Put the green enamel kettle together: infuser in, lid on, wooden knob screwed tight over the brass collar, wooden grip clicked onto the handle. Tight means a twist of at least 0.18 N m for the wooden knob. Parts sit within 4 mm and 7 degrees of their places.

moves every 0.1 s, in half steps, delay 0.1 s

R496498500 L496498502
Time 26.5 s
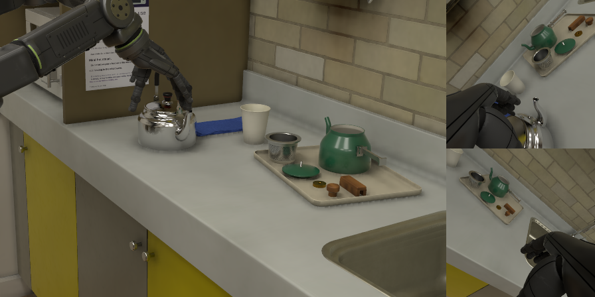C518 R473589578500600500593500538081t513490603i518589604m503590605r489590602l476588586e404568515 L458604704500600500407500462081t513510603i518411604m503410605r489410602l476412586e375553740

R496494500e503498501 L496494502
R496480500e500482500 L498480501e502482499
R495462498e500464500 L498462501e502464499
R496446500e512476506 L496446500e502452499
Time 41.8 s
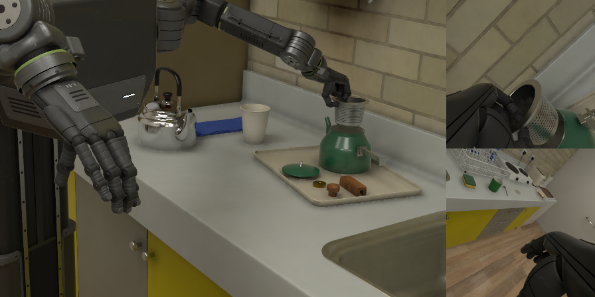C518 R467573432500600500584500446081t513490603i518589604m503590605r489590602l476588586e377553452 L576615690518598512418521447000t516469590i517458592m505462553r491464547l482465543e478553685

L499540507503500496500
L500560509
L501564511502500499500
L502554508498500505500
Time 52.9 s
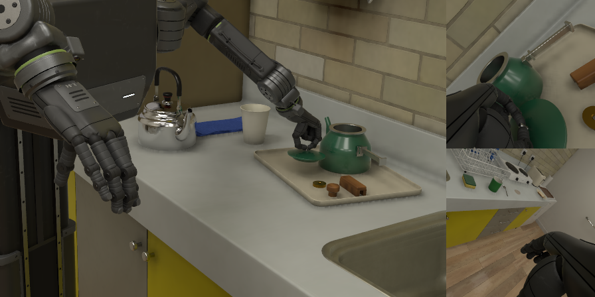C518 R467573432500600500584500446081t513490603i518589604m503590605r489590602l476588586e377553452 L557636677501600500416501445000t515469590i516456592m506463554r492467549l482467544e476552685

L527412520501500497500e482476500
Re500500500 L543426530501500497500
L558444541503500496500
L571466550r500499499
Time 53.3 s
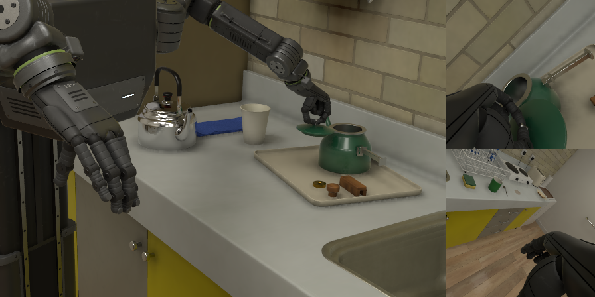C518 R467573432500600500584500446081t513490603i518589604m503590605r489590602l476588586e377554452 L564622682502600501416502445000t515469590i517456592m506463554r491466549l482466544e476549685

L575484555
L577494554501500497500
L571498550503500496500
L558500541
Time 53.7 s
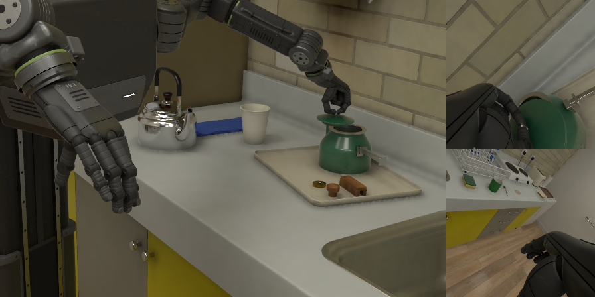C518 R467573432500600500584500446081t513490603i518589604m503590605r489590602l476588586e377553452 L576621690503600501416503445000t515469590i517456592m506463554r491465548l482466543e484549684

L542500531503500496500
L522500518
L509498509
hold
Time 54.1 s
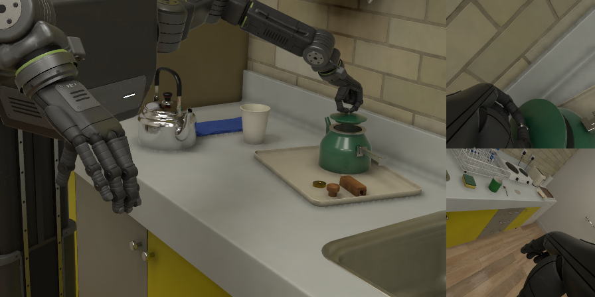C518 R468573432500600500584500446081t513490603i518589604m503590605r489590602l476588586e377553452 L584621695504600502416504446000t515469590i517456592m506463554r491465548l482466543e491551682

hold
hold
L496514502
L496528502499500498500
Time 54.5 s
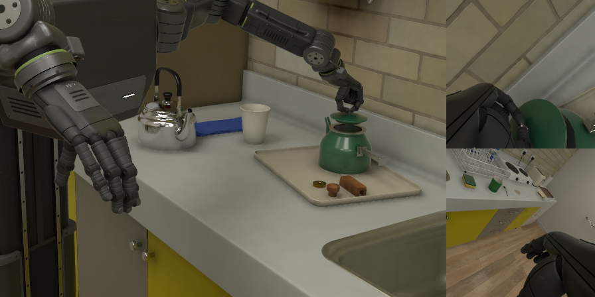C518 R467573432500600500584500446081t513490603i518589604m503590605r489590602l476588586e377553452 L584621695504600502416505445000t515469590i517456592m506463554r491465548l482466543e492551682

L496532502
L498524501
L498518501
L498516501
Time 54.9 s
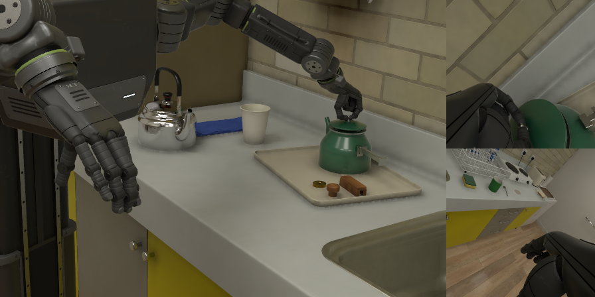C518 R467573432500600500584500446081t513490603i518589604m503590605r489590602l476588586e377553452 L584626695505600502416505446000t515469590i517456592m506463554r491465548l482466543e493552682

hold
hold
L496500500
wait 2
Lt501497499i500503499
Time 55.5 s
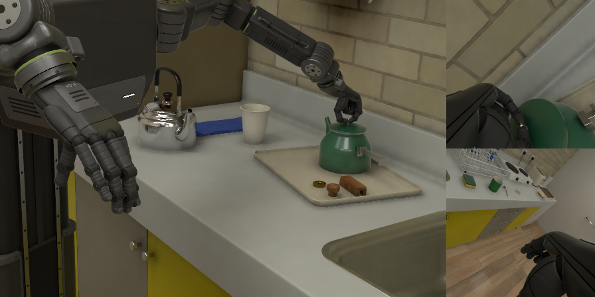C518 R467573432500600500584500446081t513490603i518589604m503590605r489590602l476588586e377553452 L584628695505600502416505446000t515469590i516456592m506463554r491465548l482466543e494552681

L497494499t500499500i500501500
L496474495t500501500i500499500e485502505
L491456486t500502500
L475458459500502500500t500502499i500498499
L457474430498504501500t500503500i500496500m500500501r500500501l500500501
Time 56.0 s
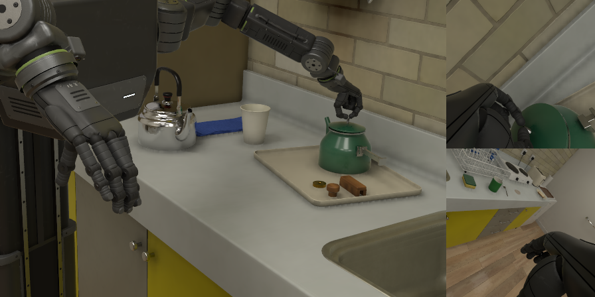C518 R468573432500600500584500446081t513490603i518589604m503590605r489590602l476588586e377553452 L583624694505600502416505445000t514471590i516454592m506463554r491465548l482466543e492552682

L445490409498506501500t500508501i499490500m500500504r500502502l500502502
L440500400499506503500t499513501i498485500m500500505r500501505l500501504
L440510398499506503500t498514501i497485500m500500505e471500505
Re500500500 L441524402497506504500t499509501m500500504r500500503l500500502e484506503
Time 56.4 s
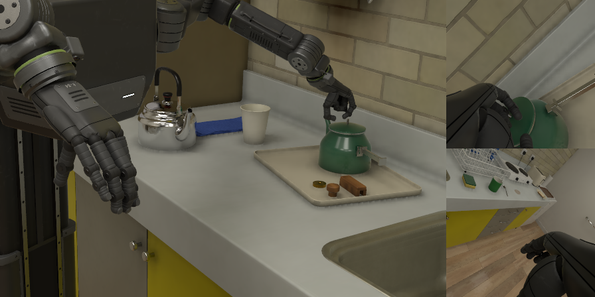C518 R467573432500600500584500446081t513490603i518589604m503590605r489590602l476588586e377553452 L574622678504600502415505448016t514481591i515442592m506463558r492466551l482467546e485550684

L449548414497506504500t500504499r500500502l500500501
L458570427498508505500m500500502r500500502l500500501
L468590447498508505500t500500499l501500501
L477598462497506504500l501500501
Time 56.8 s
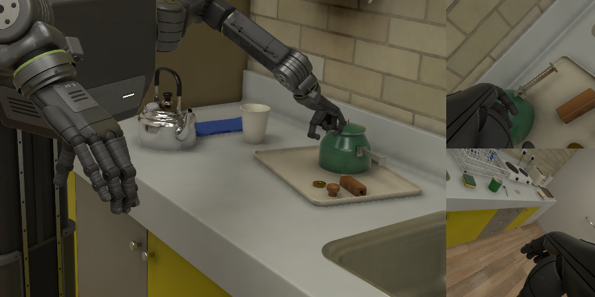C518 R467573432500600500584500446081t513490603i518589604m503590605r489590602l476588586e377553452 L564633662502600501412502452025t514487591i513435592m506463562r492466554l482467548e486552684

L484586477497504504500r500500501l500500501
L490566485l500500501
L494538492498502501500l500500501
hold
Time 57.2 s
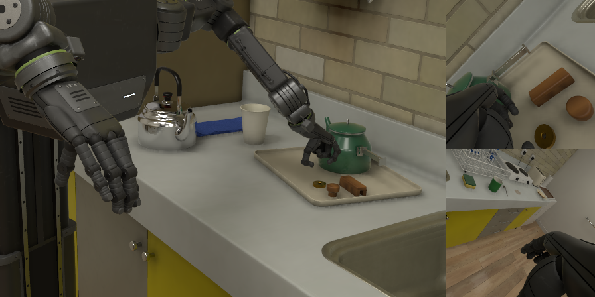C518 R468573432500600500584500446081t513490603i518589604m503590605r489590602l476588586e377553452 L563646659500600500411501454025t513487591i513435592m506463562r492466555l482467549e492555682

hold
L496498502
hold
L498502501
L500516500
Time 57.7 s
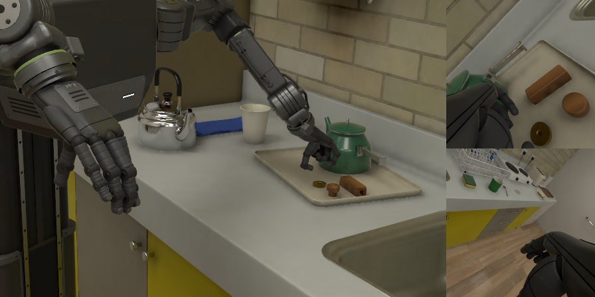C518 R467573432500600500584500446081t513490603i518589604m503590605r489590602l476588586e377553452 L562647658501600500411500454025t513487591i513435592m506463562r492466555l482467550e493555682

L499530498501500502500
L499536498
L499536498
L500532500
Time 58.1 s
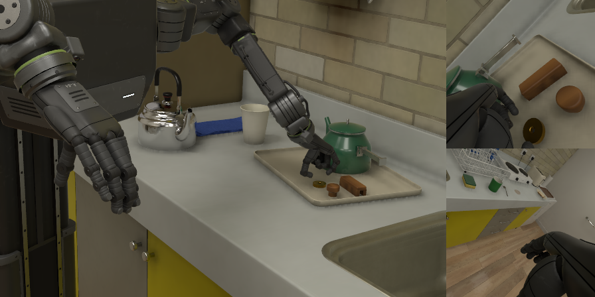C518 R467573432500600500584500446081t513490603i518589604m503590605r489590602l476588586e377553452 L563652658500600500411500454025t513487591i513435592m506463562r492466555l482467550e497556681

L498528501
L498520501
L498510501e517498494
L497504499
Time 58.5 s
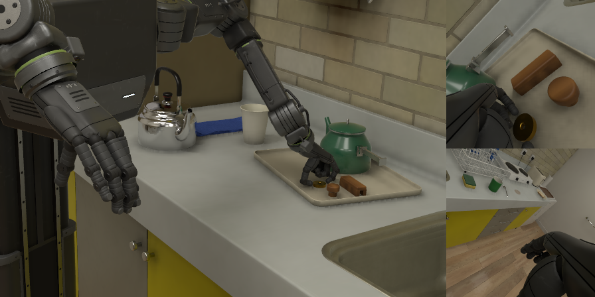C518 R467573432500600500584500446081t513490603i518589604m503590605r489590602l476588586e377553452 L563657658500600500411500454025t513487591i513435592m506463562r492466555l482467550e501558679

Li500499500
hold
hold
Lt500498500i500503500
Lt501495500i501505500
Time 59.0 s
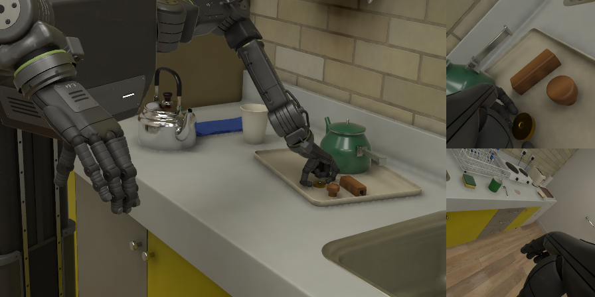C518 R467573432500600500584500446081t513490603i518589604m503590605r489590602l476588586e377553452 L563657658500600500411500454025t513487591i513434591m506463562r492466555l482467550e502557678

hold
Li500505501
Lt500499500i500504501
Lt500499500i500504501
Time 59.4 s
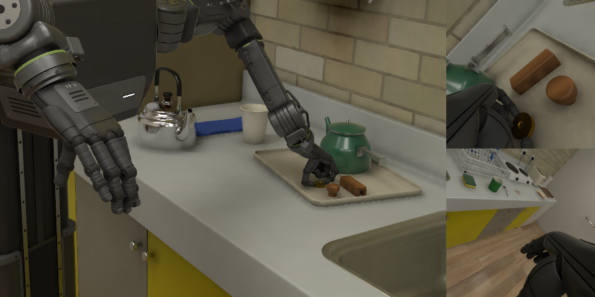C518 R467573432500600500584500446081t513490603i518589604m503590605r489590602l476588586e377553452 L563657658500600500411500454018t514482591i514440591m506463562r492466555l482467550e502557678

Lt499502500i500501500
Lt500499499i501503499m500500499r500500499l500500499
Lt500497499i500504499m500500497r500500497l501500498
hold
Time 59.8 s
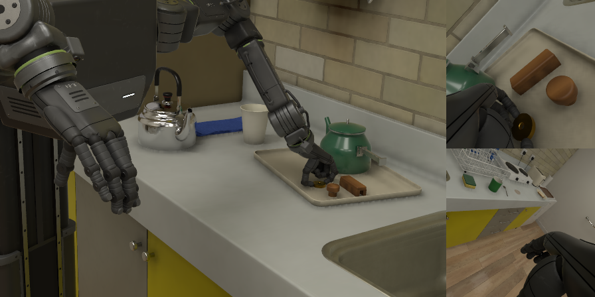C518 R467573432500600500584500446081t513490603i518589604m503590605r489590602l476588586e377553452 L563657658500600500411500454017t514483590i514442591m506463561r492466554l482467549e502557678

Lt501495499i501505499m500500497l501500498
Lt501495499m500500497r500500498l500500498
Lr500500498
Lm500500497r500500498l500500498
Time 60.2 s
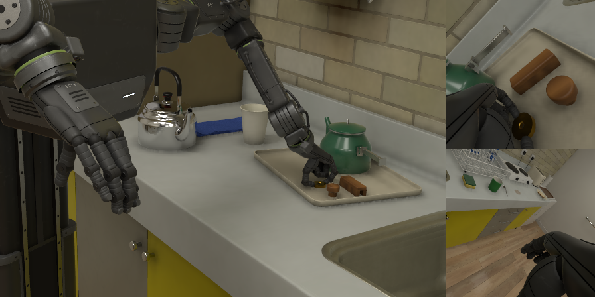C518 R467573432500600500584500446081t513490603i518589604m503590605r489590602l476588586e377553452 L563657658500600500411500454016t514481590i514442591m506463558r492466552l482467547e502557678

L499496503i500506499r500500498
L500478504
L502454508m500500498r500500498l500499498
L506422517
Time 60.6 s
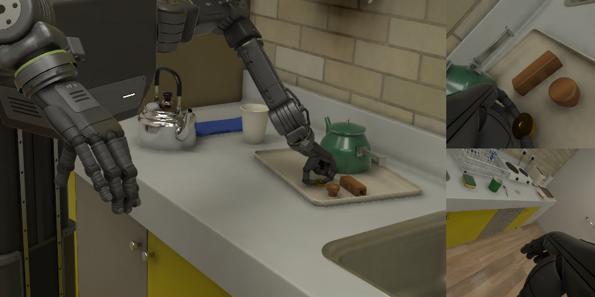C518 R468573432500600500584500446081t513490603i518589604m503590605r489590602l476588586e377553452 L563655658500600500411500454016t514481591i514442592m506463555r492466550l482467545e501557679

L510398524
L515384531m500499499r500499499l500499499
L519380535
L525388548
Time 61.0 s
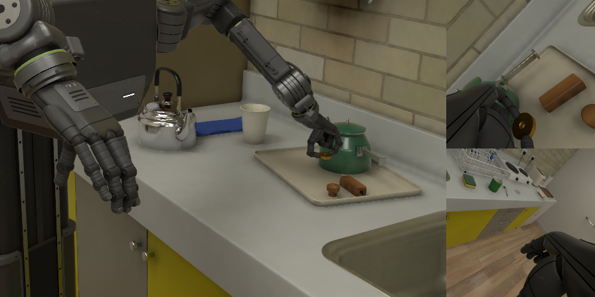C518 R467573432500600500584500446081t513490603i518589604m503590605r489590602l476588586e377553452 L565637663500600500411500454016t515481591i514442592m506463553r492466548l482465543e491551682

L532400562e467476505
Re502504499 L544426581r500499499e485486501
L552452597i501505498e504494498
L557476608t500497499r500499500e524502495
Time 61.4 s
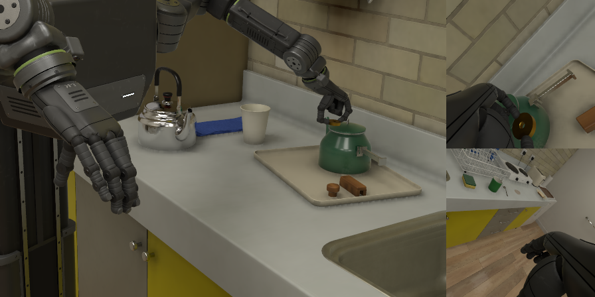C518 R467573432500600500584500446081t513490603i518589604m503590605r489590602l476588586e376552452 L572621674499600500411499454016t515481591i514442592m506462553r492465547l482465543e485546683

L559490607m500500501l500500501e539512492
L550498589t499496499i501506498
L536500569
L520500541m500500499l500500499
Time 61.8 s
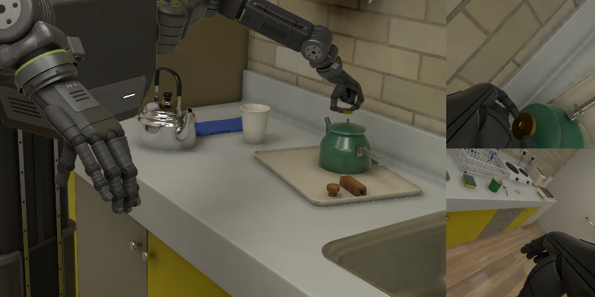C518 R468573432500600500584500446081t513490603i518589604m503590605r489590602l476588586e377554452 L582619692499600499411499454016t514481591i514442592m506462554r492464548l481465544e490548682

Lt500496498i501506497r499499499
hold
hold
hold
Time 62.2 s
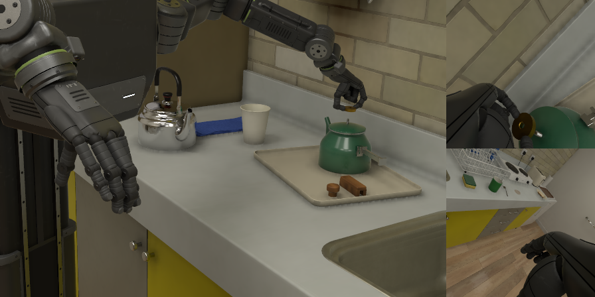C518 R467573432500600500584500446081t513490603i518589604m503590605r489590602l476588586e377554452 L584620696500600500411500454016t514481591i514442591m506462553r491464547l481465543e493549682

L496516500t501498499i501504499
L495534498t500499499m500500502r500501501l501500501
L495538498m500501503r500501502l501501502
L497532499i500504499r500501503l501501503
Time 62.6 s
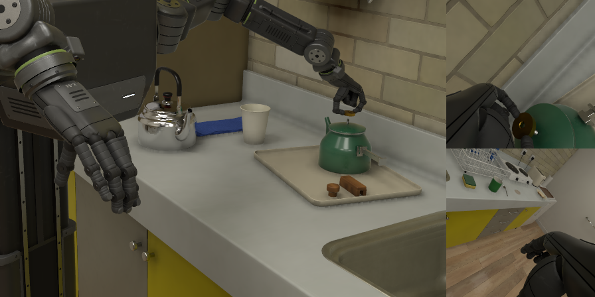C518 R467573432500600500584500446081t513490603i518589604m503590605r489590602l476588586e377554452 L583623695500600500411500454016t514481591i515442592m506462554r491464548l482465543e493549681

L497524499m500501502
L497520499
L497514499
hold
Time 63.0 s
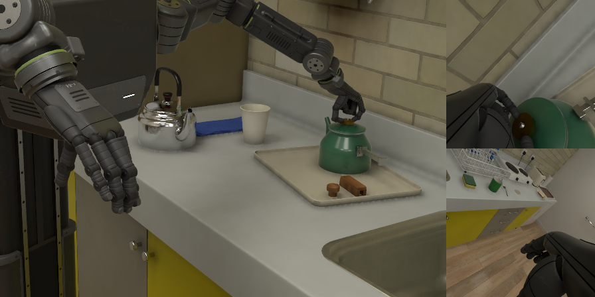C518 R467573432500600500584500446081t513490603i518589604m503590605r489590602l476588586e377554452 L583628695500600500411500454016t514481590i514441592m506464556r491465550l482466546e495550681

hold
hold
Lt500499500i500502500
L498498501t500501500i500501500
Li500499500
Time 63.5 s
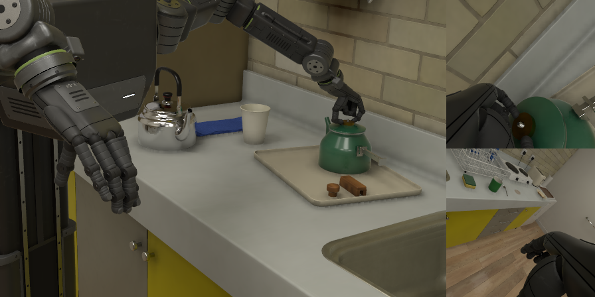C518 R467573432500600500584500446081t513490603i518589604m503590605r489590602l476588586e377554452 L583628695500600500411500454016t514481591i514441592m506464556r491465550l482466546e496550681

L497494499
L495474494i500499500
L490454480500496500500t500502500i500499500
L480458445500490500500t499505500i499494500m500500502r500500501l500500501
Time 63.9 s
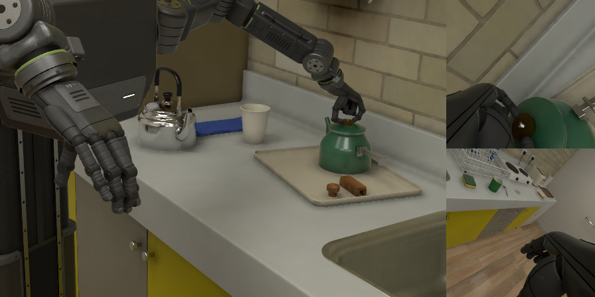C518 R468573432500600500584500446081t513490603i518589604m503590605r489590602l476588586e377554452 L583626694500600500411500454018t514482591i514440592m506464556r491465550l482466546e494549681

L472474409500484500500t499504500i499495500m500500504r500501503
L465492386500480500500m500500504r500501504l500500502
L463500378500478500500m500500503r500501503e496504502
L462504376498478501500m500500502e508510498
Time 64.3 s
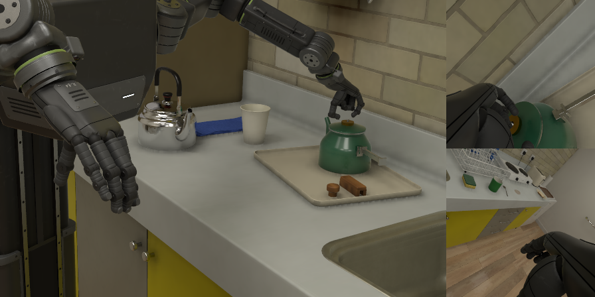C518 R467573432500600500584500446081t513490603i518589604m503590605r489590602l476588586e377554452 L579622682500600501415500447024t513487591i513435592m506464560r491466553l482466547e491547682

Re498496501 L462508376498478501500r500500501l500500501e524516495
L462524381498478501500r500500501l500500501
L466542388500476500500l500500501
L470570406500476500500
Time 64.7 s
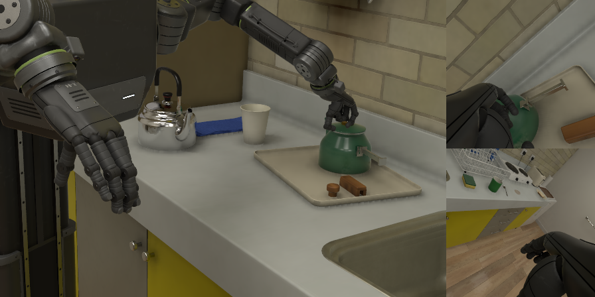C518 R467573432500600500584500446081t513490603i518589604m503590605r489590602l476588586e377554452 L572623660500600500424500435025t513487591i513435592m506464562r491466555l482466548e495550681

L477588425500478500500
L485588450498482501500
L490570469498486501500
L491542486
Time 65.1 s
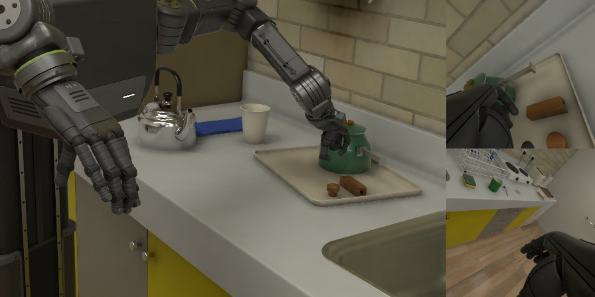C518 R467573432500600500584500446081t513490603i518589604m503590605r489590602l476588586e377553452 L568637645500600500433500425025t513487591i513435592m506464562r491466555l481466549e508555675

hold
hold
hold
hold
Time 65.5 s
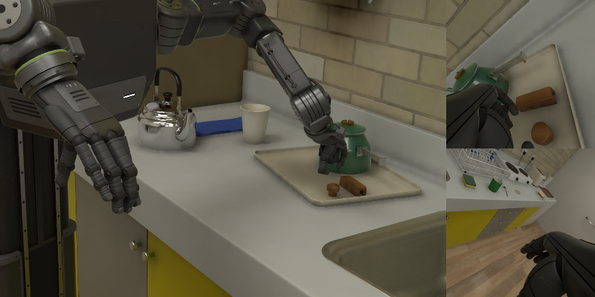C518 R467573432500600500584500446081t513490603i518589604m503590605r489590602l476588586e377553452 L567643643500600500436500423025t513487591i513435592m506464562r491466555l481466549e511557673

L502522499
L505544496
L503556496
L501550497t500498500i500503500l501501501
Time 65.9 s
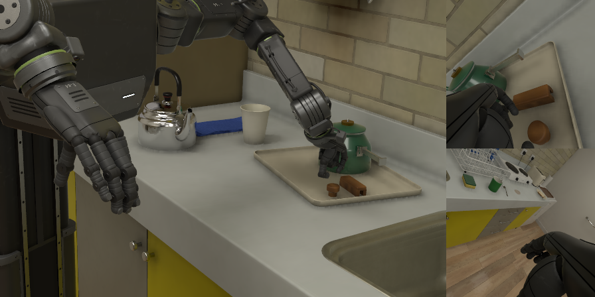C518 R467573432500600500584500446081t513490603i518589604m503590605r489590602l476588586e377553452 L568648643500600500436500423025t513487591i513435592m506464562r491466555l481466549e514559671

L500534500t501492500i501505500
L498516501t501490500i501505500
Li501505500
Li500505500
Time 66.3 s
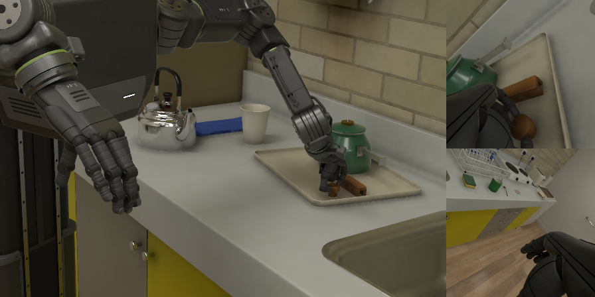C518 R468573432500600500584500446081t513490603i518589604m503590605r489590602l476588586e377553452 L568653642500600500436500423016t514480591i514439592m506464562r491466555l482467550e516561669

Lt499505500i500502499
Lt500502499i501505498m500500499r500500499l500500499
Lt500497498i501507497m500500497r500500497l500500498
Lt501494498
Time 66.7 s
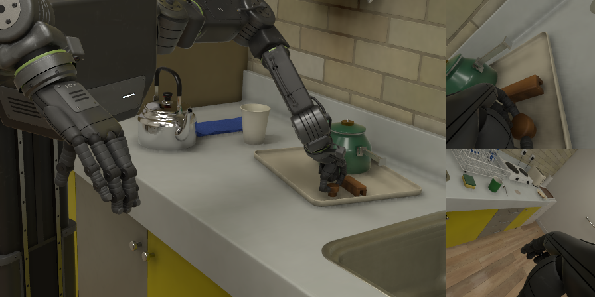C518 R467573432500600500584500446081t513490603i518589604m503590605r489590602l476588586e377553452 L568654643500600500436500423015t514481591i514443591m506464561r491466555l482467549e516561669

Lt501490497i501508498m500500497l501500498
Lm500500497r500500498l501499498
Li502509497r500500498
L498496501m500500497r500500498l500500498
